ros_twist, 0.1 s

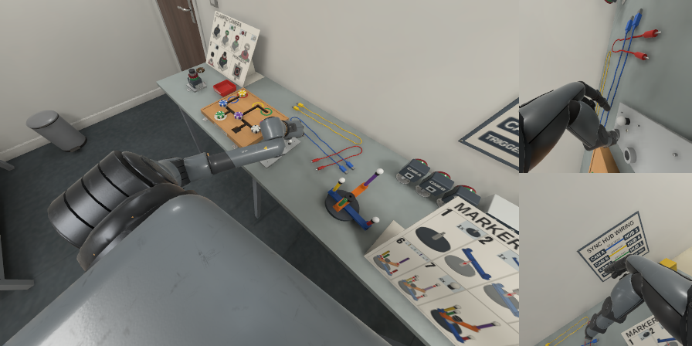R 494 -276 500, 59 67 -45, 70 -70 -12, 96, tips 17 -13 122, 29 106 123, 6 107 125, -18 107 121. L 642 272 59, 44 35 -83, -77 62 -14, 25, tips 17 -17 123, 26 -74 125, 6 -44 75, -13 -40 66. Base. Head 37 57. Camera 106 42 632, 43 33 -84, 61 -79 0

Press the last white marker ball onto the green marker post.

right_twist: {linear: {x: 0.000, y: 0.000, z: 0.000}, angular: {x: 0.00, y: 0.00, z: 0.00}}
right_gripper: {position: 0.096}
right_thumb: {thumb_x: 0.000, thumb_y: 0.000, thumb_z: 0.000}
right_index: {index_x: 0.000, index_y: 0.000, index_z: 0.000}
right_middle: {middle_x: 0.000, middle_y: 0.000, middle_z: 0.000}
right_ring: {ring_x: 0.000, ring_y: 0.000, ring_z: 0.000}
left_twist: {linear: {x: 0.001, y: 0.005, z: -0.005}, angular: {x: 0.00, y: 0.00, z: 0.00}}
left_gripper: {position: 0.025}
left_thumb: {thumb_x: 0.000, thumb_y: 0.000, thumb_z: 0.000}
left_index: {index_x: 0.000, index_y: 0.000, index_z: 0.000}
left_middle: {middle_x: 0.000, middle_y: 0.000, middle_z: 0.000}
left_ring: {ring_x: 0.000, ring_y: 0.000, ring_z: 0.000}
cmd_vel: {linear: {x: 0.000, y: 0.000}, angular: {z: 0.00}}
head: {pan: 0.00, tilt: 0.00}
